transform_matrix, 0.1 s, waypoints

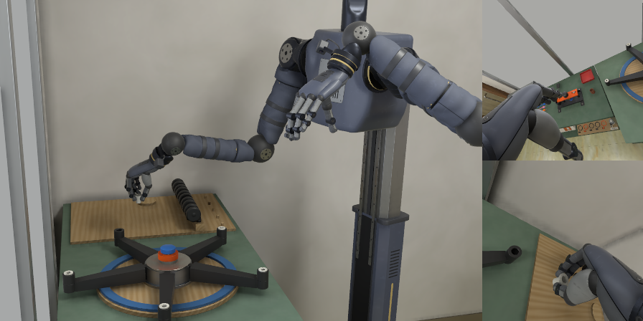R 555 -407 152, -2 -17 -99, 79 -61 8, 9, tips 15 33 124, 21 57 125, 4 57 125, -13 52 121, -28 54 109. L 440 330 509, 0 0 -100, -100 0 0, 96, tips 15 12 123, 21 -106 124, 4 -106 125, -13 -107 122, -28 -104 102. Base. Camera 1241 1353 796, -50 -82 -27, -86 52 2
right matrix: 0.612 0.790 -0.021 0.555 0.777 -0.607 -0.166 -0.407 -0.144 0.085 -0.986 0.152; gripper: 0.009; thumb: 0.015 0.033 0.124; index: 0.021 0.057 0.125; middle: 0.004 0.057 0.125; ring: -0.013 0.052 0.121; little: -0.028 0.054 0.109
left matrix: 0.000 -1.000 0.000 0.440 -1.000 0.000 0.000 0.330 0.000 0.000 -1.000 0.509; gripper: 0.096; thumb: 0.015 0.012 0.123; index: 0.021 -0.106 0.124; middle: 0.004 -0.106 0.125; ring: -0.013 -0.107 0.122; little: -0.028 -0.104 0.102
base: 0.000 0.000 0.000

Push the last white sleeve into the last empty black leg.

right matrix: 0.609 0.793 -0.020 0.625 0.781 -0.604 -0.160 -0.363 -0.139 0.081 -0.987 0.128; gripper: 0.000; thumb: 0.016 0.045 0.120; index: 0.021 0.050 0.123; middle: 0.004 0.053 0.124
